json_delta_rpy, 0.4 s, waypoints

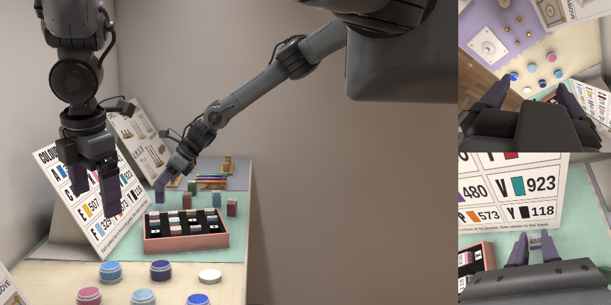R 681 -450 82, 62 19 -76, 30 -95 0, 27. L 483 166 265, 5 -19 -98, 88 -46 14, 94. Base. Camera 18 846 533, 31 -92 -24, -95 -32 -1

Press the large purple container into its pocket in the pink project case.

{"right": {"position": {"x": -38.3, "y": 33.0, "z": 50.0}, "rotation": {"roll": -0.1, "pitch": 0.1, "yaw": 16.9}, "grip": 0.20}, "left": {"position": {"x": 0.2, "y": -0.3, "z": 0.0}}, "base": {"forward": 0.2, "left": -0.5, "turn_left": 0.0}}
